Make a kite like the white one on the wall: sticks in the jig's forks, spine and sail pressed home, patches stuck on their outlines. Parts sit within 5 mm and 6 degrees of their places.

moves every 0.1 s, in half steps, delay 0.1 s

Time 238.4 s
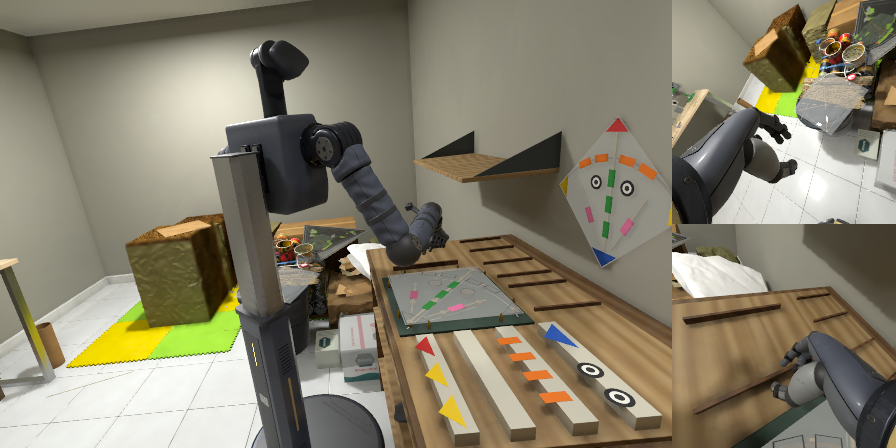C515 R578622559473594520572507569016t515525624i515569626m507544574r490540566l479539559e538580460 L439578652500600500572500431033t515477625i524429626m506429625r490460566l479461559e379516626

Re468520521
Re472516519
hold
hold
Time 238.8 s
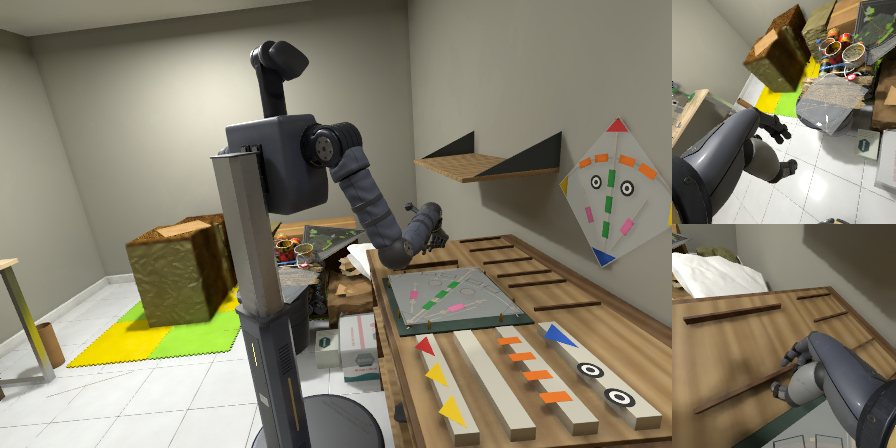C515 R578622559473594520572507569016t515525624i515569626m507544574r490540566l479539559e533583464 L439578652500600500572500431033t515477625i524429626m506429625r490460566l479461559e379516626

R503502473498496501500
R506502443495492503500
R509500416494490506500
R509500402492486507500
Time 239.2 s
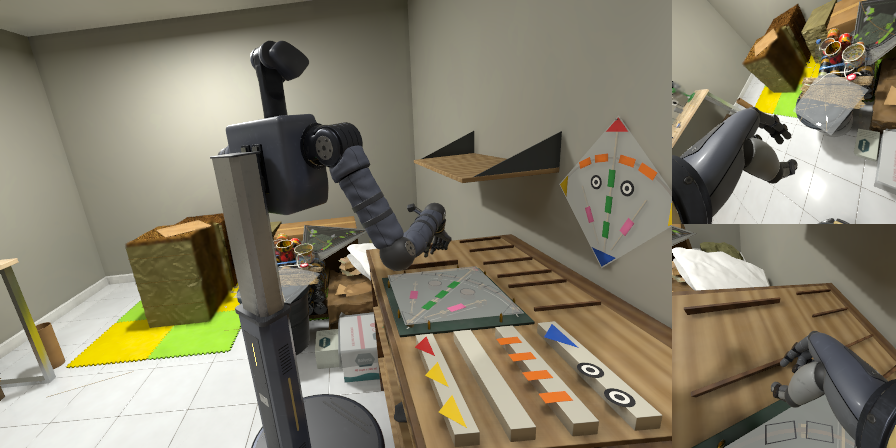C515 R579622548470594516569510572016t515525624i515569626m507544574r490540566l479539559e534581455 L439578652500600500572500431033t515477625i524429626m506429625r490460566l479461559e379516626

R509502393492482507500
R509502393492478507500
R511502392491474508500
R512502393491470508500
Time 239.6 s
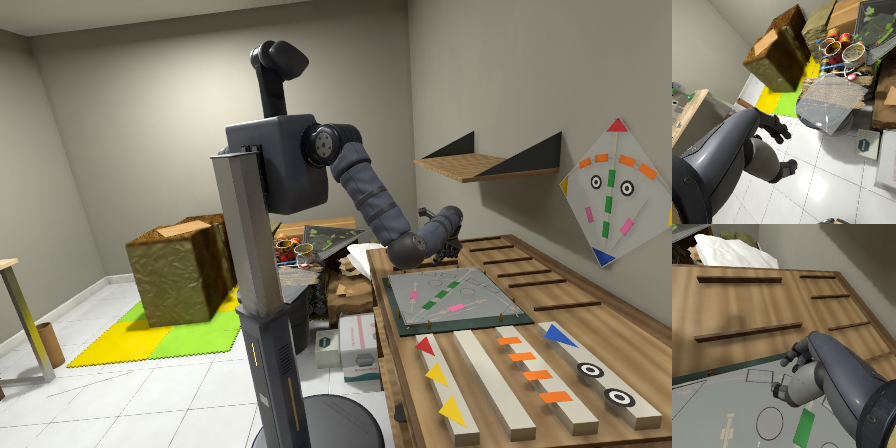C515 R580623528465593507558517579016t515525624i515569626m507544574r490540566l479539559e537574442 L439578652500600500572500431033t515477625i524429626m506429625r490460566l479461559e379516626

R510502394490466506500e516454449
R510502394490460506500e517456458
R507502394490454503500
R508502395489448502500
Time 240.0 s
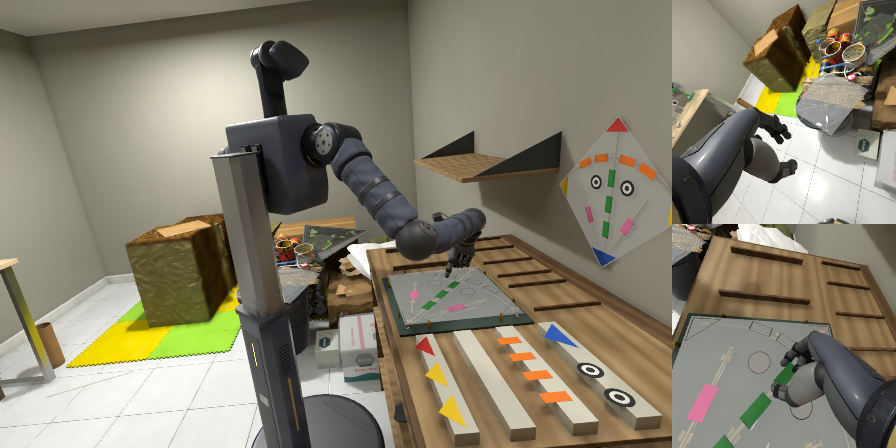C515 R582623504461592490534525591016t515525624i515569626m507544574r490540566l479539559e540564431 L439578652500600500572500431033t515477625i524429626m506429625r490460566l479461559e379516626

R508502395488442503500
R507502394488438503500
R505502395488432500500 L500500500
R503502394489426497500
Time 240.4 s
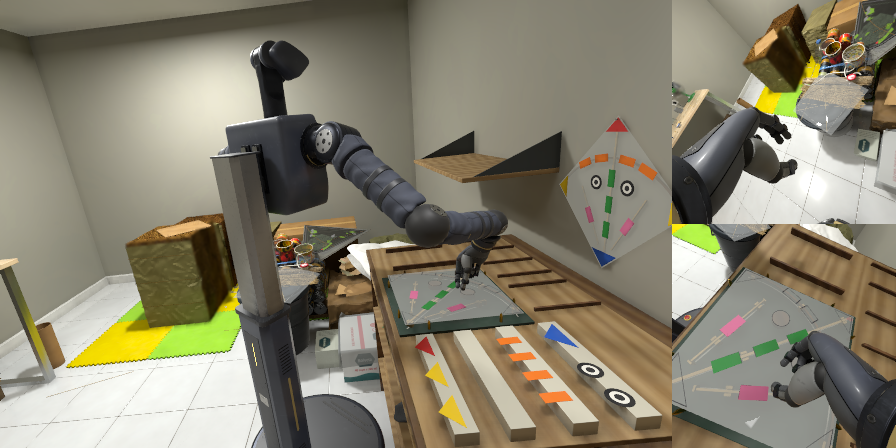C515 R584623481470589467494532594016t515525624i515569626m507544574r490540566l479539559e545554425 L439578652500600500572500431033t515477625i524429626m506429625r490460566l479461559e379516626

R503502394489422497500
R502502392490416494500
R500502393491412493500
R501502395491410493500
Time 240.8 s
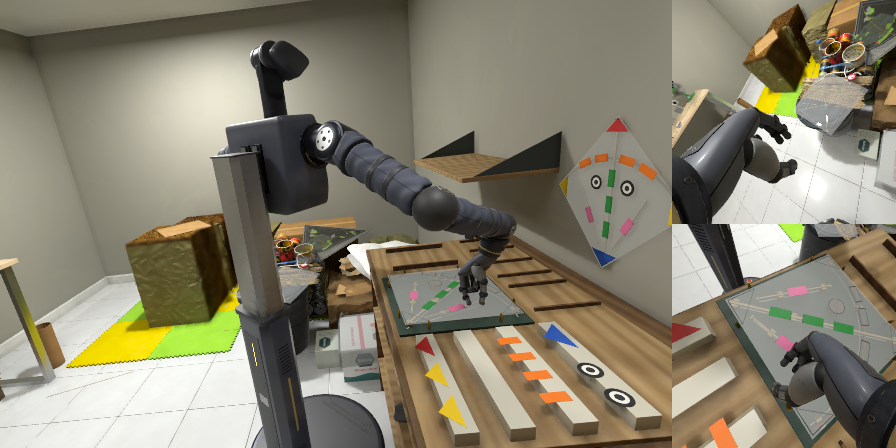C515 R585624457498587451444540573016t515525624i515569626m507544574r490540566l479539559e549544420 L439578652500600500572500431033t515477625i524429626m506429625r490460566l479461559e379516626

R499502396493410492500
R499502401493410492500
R498512410493418492500e461476465
R501522423496432493500e440514468
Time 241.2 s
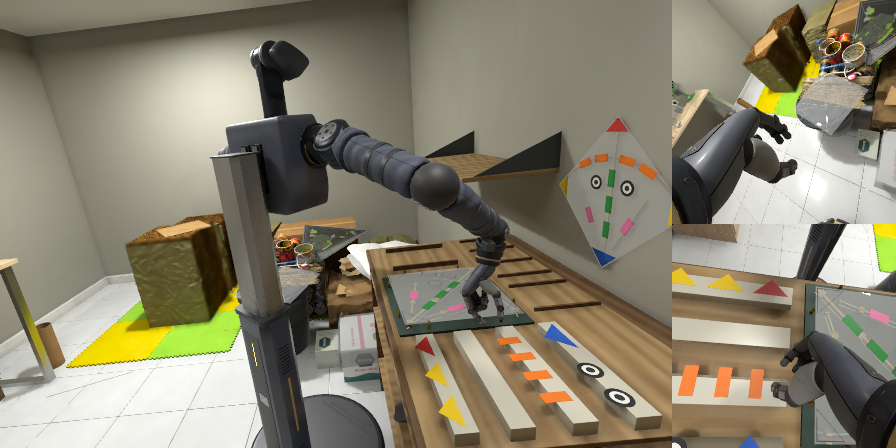C515 R587624436535584457414547522016t515525624i515569626m507544574r490540566l479539559e547530412 L439578652500600500572500431033t515477625i524429626m506429625r490460566l479461559e379516626

R499532452498460497500e449536484
R501536481e480536502
R509530499
R515518503
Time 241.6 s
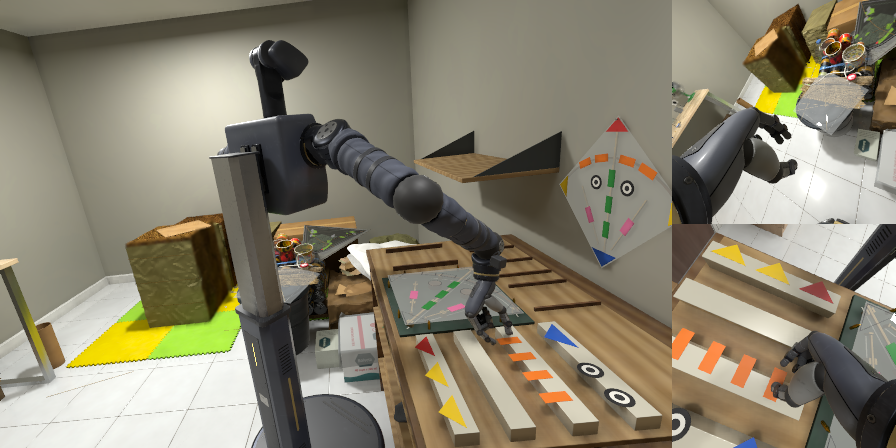C515 R588631428546582466413549500016t515525624i515569626m507544574r490540566l479539559e538536409 L439578652500600500572500431033t515477625i524429626m506429625r490460566l479461559e379516626

hold
R503502501500500500500
R497500499
hold
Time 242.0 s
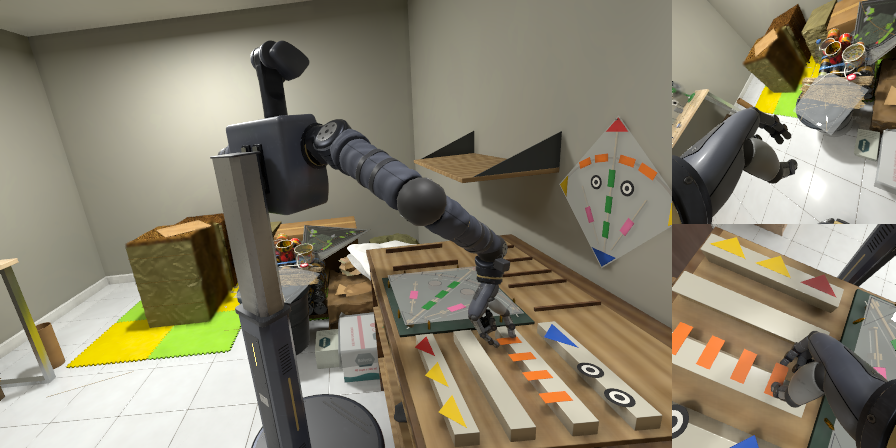C515 R589632428546582466413549500016t515525624i515569626m507544574r490540566l479539559e539537410 L439578652500600500572500431033t515477625i524429626m506429625r490460566l479461559e379516626

Rt500503500i500494499
R500500500i500493499
R497498499t500503501
R496496498t500503500i501496500
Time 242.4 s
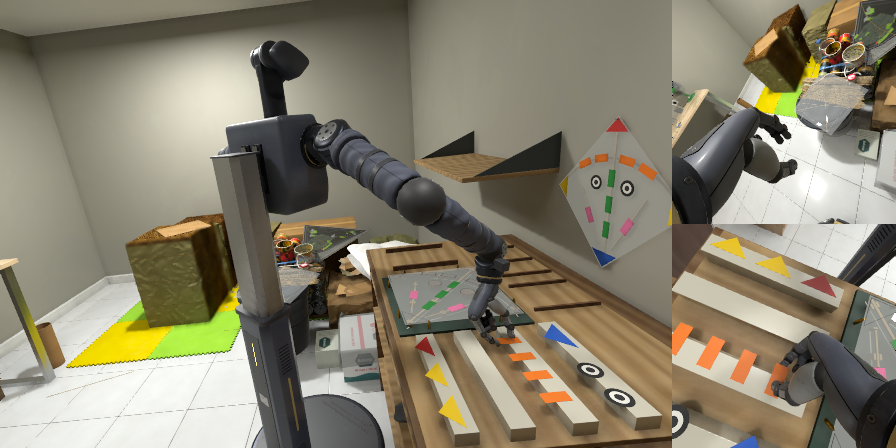C515 R589632428546582466413549500011t515528624i515563625m507544574r490540566l479539559e539537410 L439578652500600500572500431033t515477625i524429626m506429625r490460566l479461559e379516626

R497496499t500504500i500497500
R500494500t500505500i500496501
Rt500504500i500496500
R502494499t500504500i501495500
